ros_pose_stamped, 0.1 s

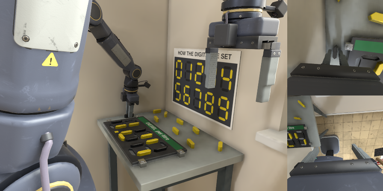R 422 -169 277, 0 0 -100, 0 -100 0, 110. L 465 471 16, 1 21 -98, -5 -98 -21, 24. Base. Camera 102 -439 360, 42 87 -25, 90 -44 0
right_pose: {position: {x: 0.4219, y: -0.1694, z: 0.2774}, orientation: {x: 1.000, y: 0.000, z: -0.001, w: 0.000}}
right_gripper: {position: 0.1100}
left_pose: {position: {x: 0.4654, y: 0.4710, z: 0.0160}, orientation: {x: -0.994, y: 0.025, z: 0.000, w: 0.105}}
left_gripper: {position: 0.0239}
base: {forward: 0.0000, left: 0.0000, turn_left: 0.000}

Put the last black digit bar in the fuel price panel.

right_pose: {position: {x: 0.4220, y: -0.1693, z: 0.2774}, orientation: {x: 1.000, y: 0.000, z: -0.001, w: 0.000}}
left_pose: {position: {x: 0.4654, y: 0.4713, z: 0.0151}, orientation: {x: -0.994, y: 0.021, z: 0.001, w: 0.105}}
left_gripper: {position: 0.0000}
base: {forward: 0.0000, left: 0.0002, turn_left: -0.001}
